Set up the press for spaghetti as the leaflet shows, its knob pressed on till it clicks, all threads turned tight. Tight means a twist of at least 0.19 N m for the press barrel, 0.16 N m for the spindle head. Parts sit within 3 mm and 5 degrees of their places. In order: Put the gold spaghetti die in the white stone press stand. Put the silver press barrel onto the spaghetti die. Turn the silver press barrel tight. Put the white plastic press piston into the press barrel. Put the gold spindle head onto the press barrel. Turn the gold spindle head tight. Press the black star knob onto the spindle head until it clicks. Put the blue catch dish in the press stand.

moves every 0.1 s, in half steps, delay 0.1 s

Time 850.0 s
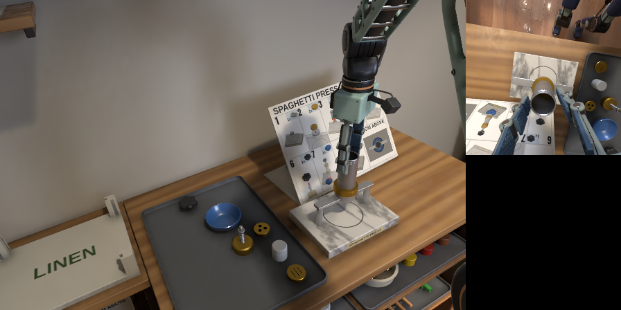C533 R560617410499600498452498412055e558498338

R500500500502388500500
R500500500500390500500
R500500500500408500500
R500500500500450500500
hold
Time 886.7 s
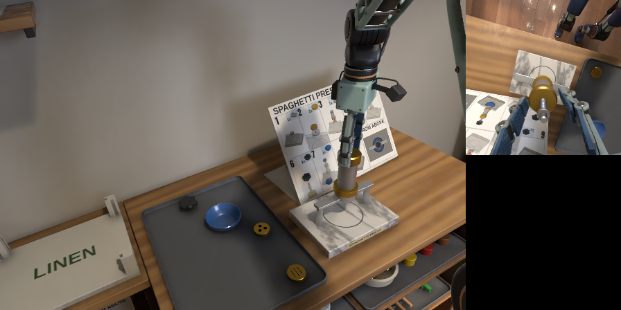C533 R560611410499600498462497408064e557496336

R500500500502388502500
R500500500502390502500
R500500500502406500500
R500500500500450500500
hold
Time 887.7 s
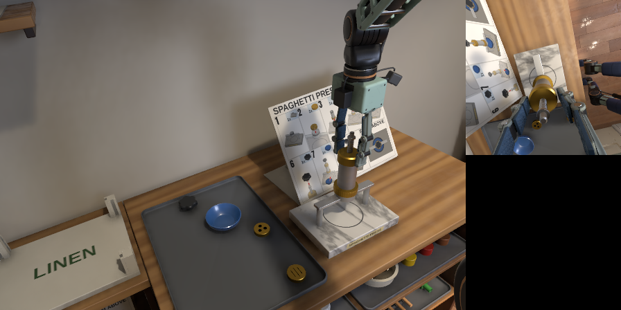C533 R560611410499600498544499410054e562496335

hold
hold
R500500500500516500500
R500500500500560500500
R500500500500596500500
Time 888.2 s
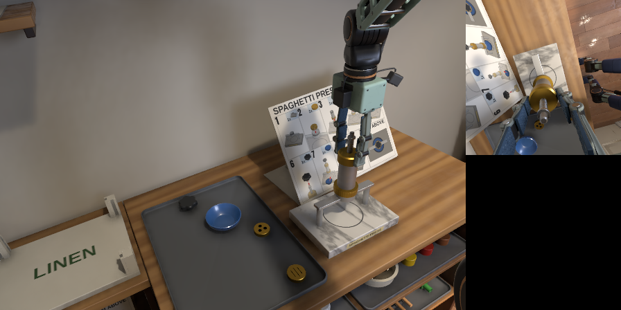C533 R560611410498600498526499403053e561496335

R500500500498608498500
R500500500498610498500
R500500500498610500500
R500500498498612500500
R500500498496612500500
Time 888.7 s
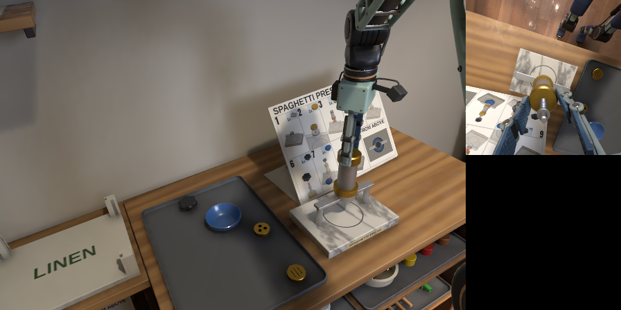C533 R560612410498600499437498422053e556496335

R500500498496610500500
R500500498496612500500
R500500498498612500500e468506504
R500500498498610500500
R500500498498612500500
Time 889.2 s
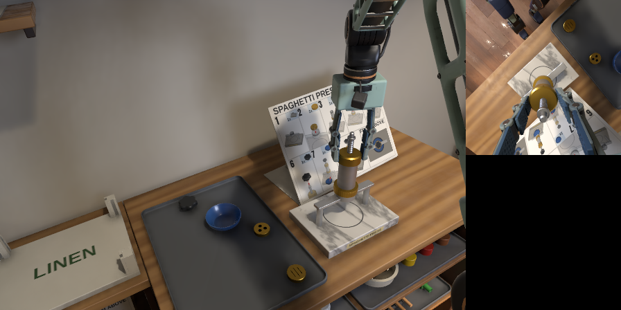C533 R560612410499600499401499515053e549497336

R498500498498610500500
R498500498498610500500
R498500498498612498500
R498500498496610498500
R498500498496610500500
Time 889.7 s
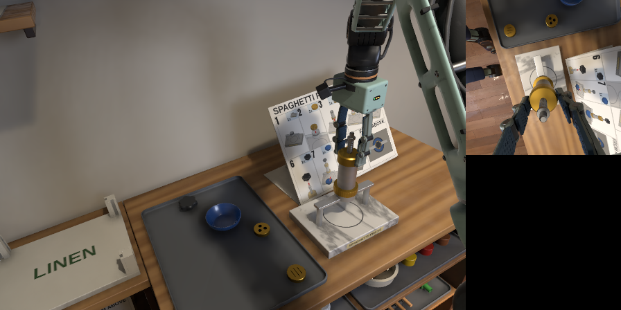C533 R560612410498600499464500593053e542498336

R498500500496610500500
R498500500496612498500
R498500500496608498500e457522510
R498500500496610500500
R498500500496594500500
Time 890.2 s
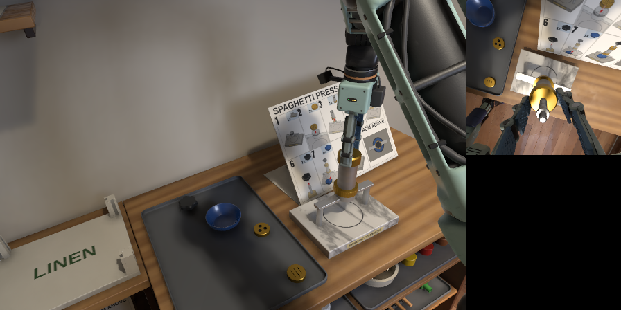C533 R560612410499600499569501572053e530503337

R498500500498552500500
R498500500498514502500
hold
hold
R498500500500498502511
hold
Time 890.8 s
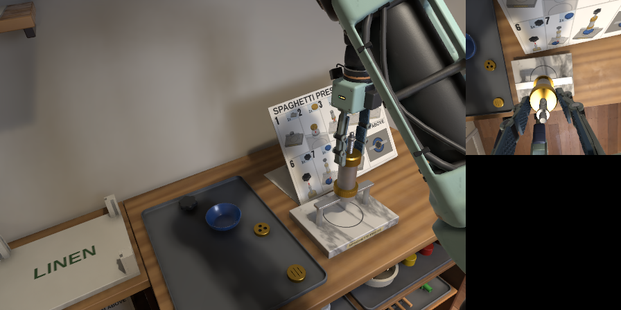C533 R560612410499600499584501554053e528505338

hold
hold
R502500500500484500500
R502500500500440500500
R502500500500404502500
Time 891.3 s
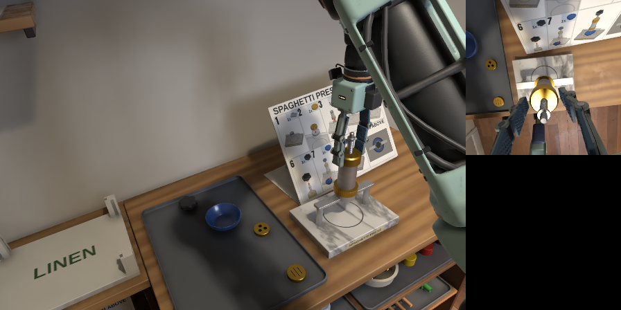C533 R560612410499600499581502558064e528504338

R502500500502390502500
R500500500502388502500
R500498500502388502500
R500498500502390500500
R500500500502390500500
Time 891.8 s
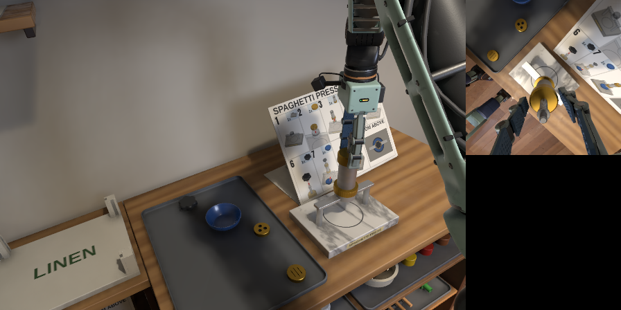C533 R560612410498600498486501599064e540499337

R500500500500390502500
R502500500500388502500
R500500500502388502500
R498500500502388502500
R500500500502392500500
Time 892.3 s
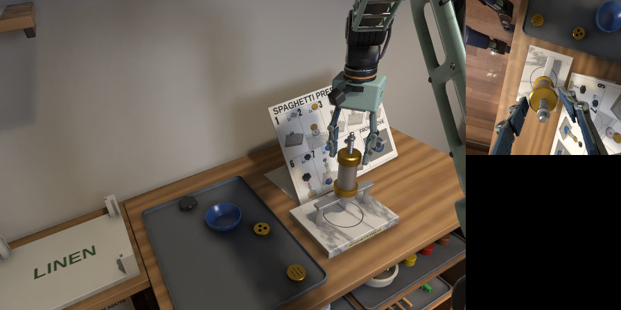C533 R560612410498600498411499547064e546497336

R502500500502390500500
R500498500502390502500
R500500500500390502500
R500500500500390500500e516500501
R500500500502390500500
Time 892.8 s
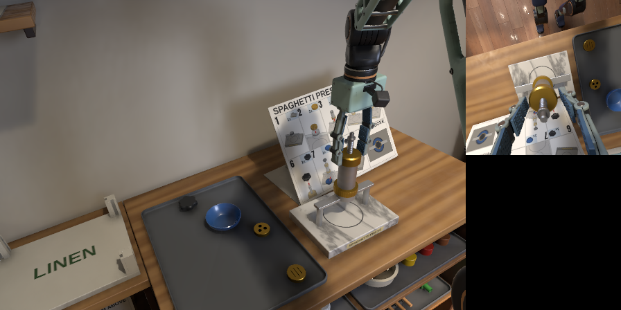C533 R560612410498600498415498447064e554496336

R500500500502388502500
R502500500502388502500
R500500500500390500500
R498500500500390500500
R500500500502404502500
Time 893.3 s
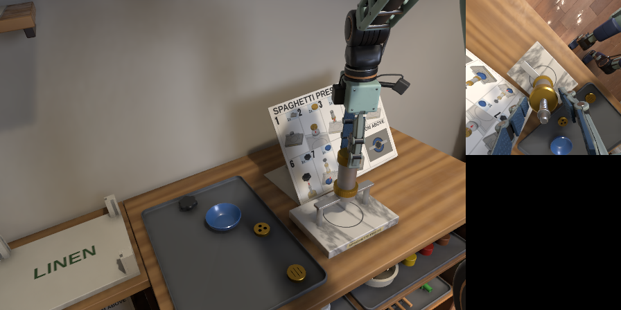C533 R560612410499600498502498400064e560496335

R502500500502450502500
R500500500500486500500
R498500500
R500500500500500500480
hold
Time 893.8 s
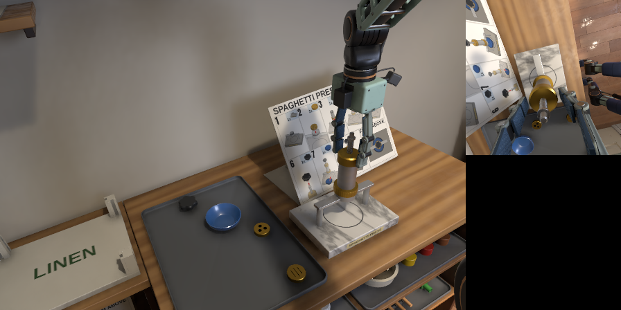C533 R560612410499600498545499411064e562496336

hold
hold
hold
hold
R500500500500518500500
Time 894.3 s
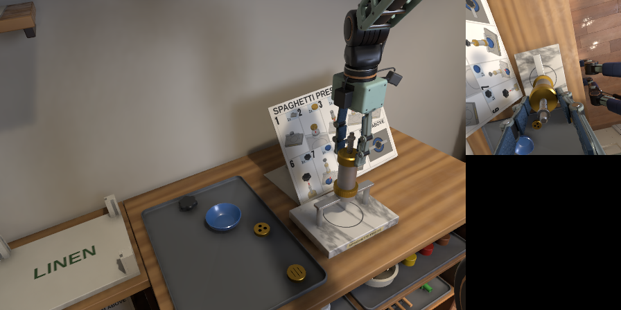C533 R560612410498600498545499411053e563496335

R500500500498560500500
R500500500498596498500
R500500500498608498500
R500500500498612498500
R500500500498612500500
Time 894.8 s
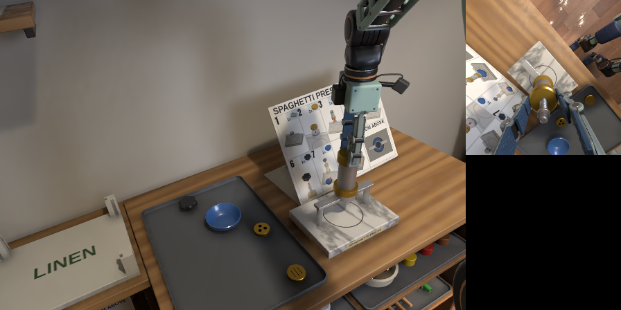C533 R560612410498600499486499401053e559496335

R500500500496612500500
R500500500496610500500
R500500500496612500500
R500500500498610500500e470506504
R500500500498610500500
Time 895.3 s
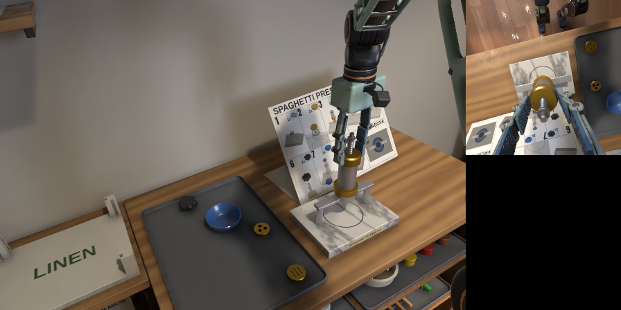C533 R560612410499600498404499473053e550497336

R500500500498612500500
R500500500498612500500
R500500500498610500500
R500500500498610498500
R498500500498610498500
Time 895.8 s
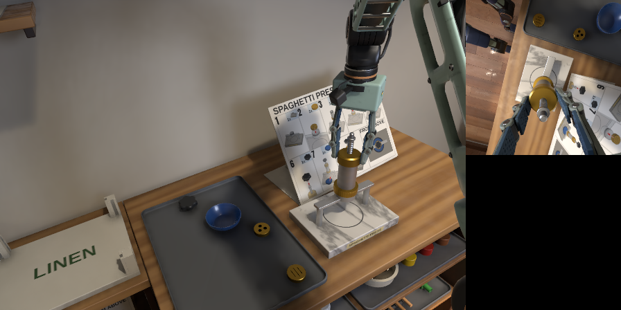C533 R560612410498600498422500562053e545498336

R498500500498612498500
R498502500498612498500
R498502500496610498500e458516506
R498502500496612498500
R498502500496610498500
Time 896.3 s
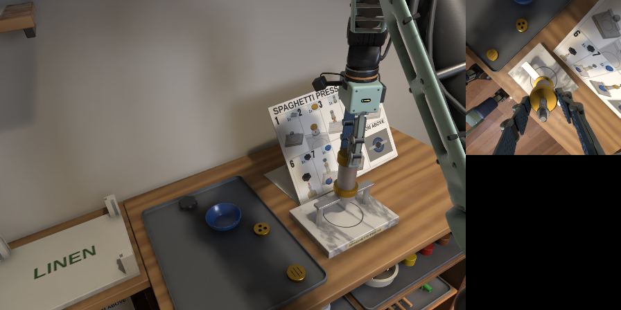C533 R560612410498600499514501599053e536500337

R500502500496610500500
R500502500496594500500
R498502500496554500500
hold
hold
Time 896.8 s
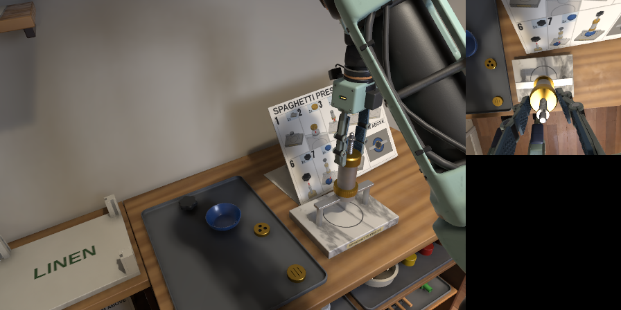C533 R560612410499600498584502555053e528505338

R500502498500502502517
hold
R500500500
R500500502500500500500
R500498500
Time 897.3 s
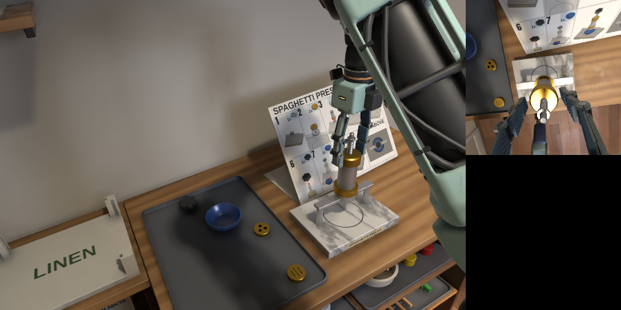C533 R560612410498600498584502554070e528505338

R500484498
R502464500500498500500
R502438500500488500500
R498420500502472500500
R474438505504456502500
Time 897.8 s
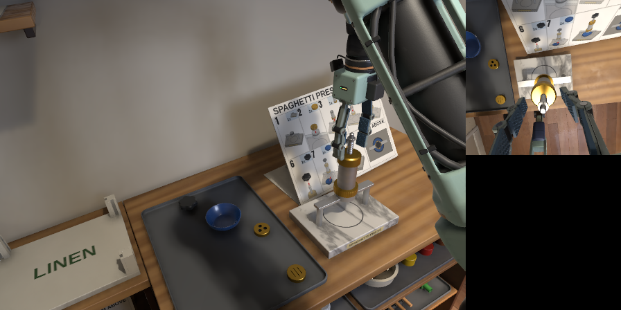C533 R560604410498600499582502557070e530502335

R443472513504444502500
R425508520504440500500
R417526522506436498500
R419538520506438500500
R421540520506438500500
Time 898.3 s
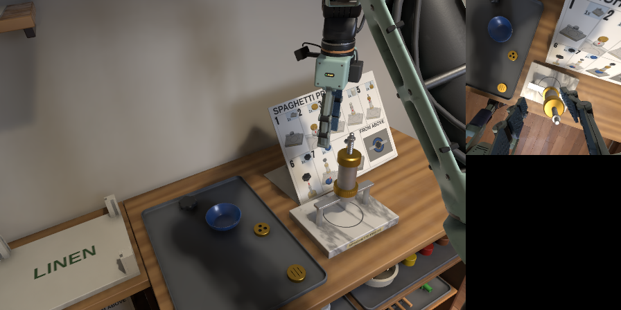C533 R543600414498600502538499593070e529499331

R421542520508438498500
R417542518508438498500
R419540518508438498500
R421542520508438498503
R423542520508440498500
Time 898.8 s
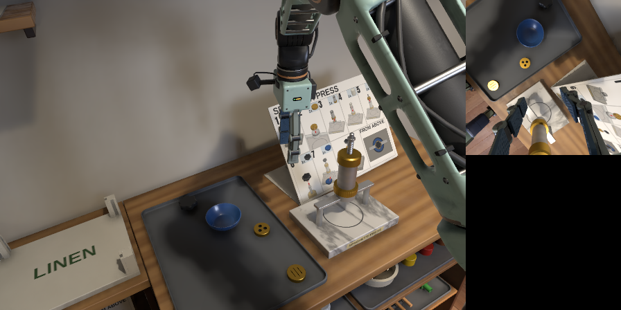C533 R521611419497600507480493598070e524504335

R421542520508438498500e475528519
R421540520508438496500e473530519
R419540518508438494500
R421540518508438494500
R421542520508438496500
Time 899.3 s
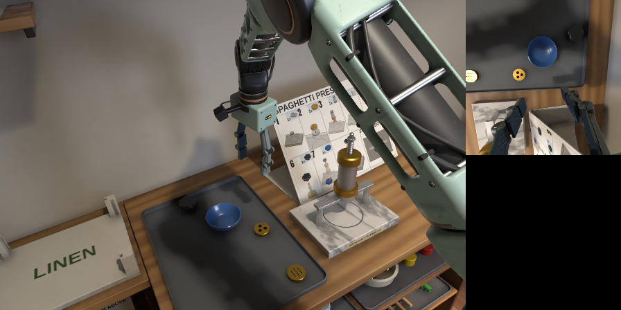C533 R502622423495599510433489573073e519511339

R421542520508438494500
R419542520510438495500
R419540520510440495500
R423540520510440493500
R421542520510438493500
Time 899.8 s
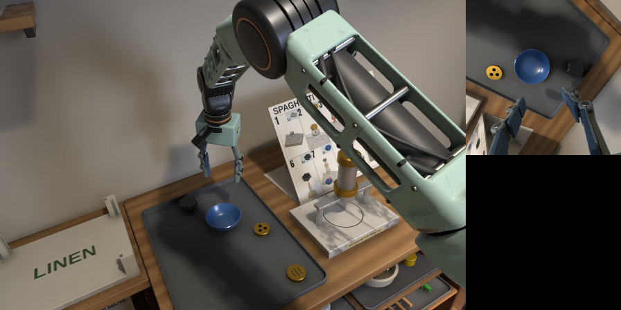C533 R480633428494599514403490523073e512522345

R419544518510438493503
R421544518510442493500
R423546518508450492500
R439544515506468494500
R457540510
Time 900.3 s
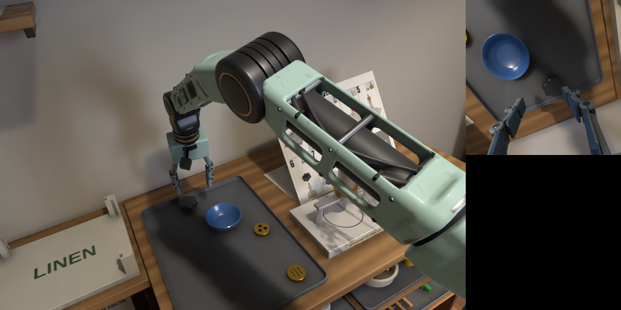C533 R459645433492598518405499468076e505540351

R478524505
R494510502
hold
hold
R500512506
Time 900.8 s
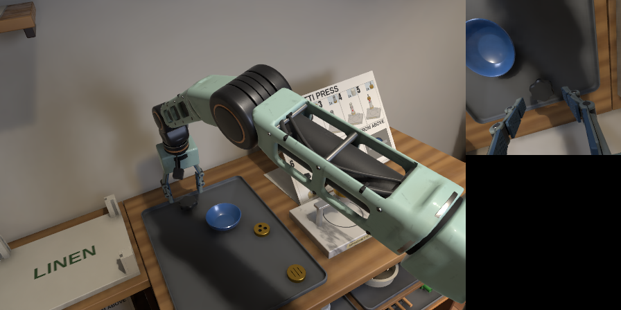C533 R453651434492598519407500463076e503548353

R499528510500500500497
R500538508
R500536504
R500528500
R500520500
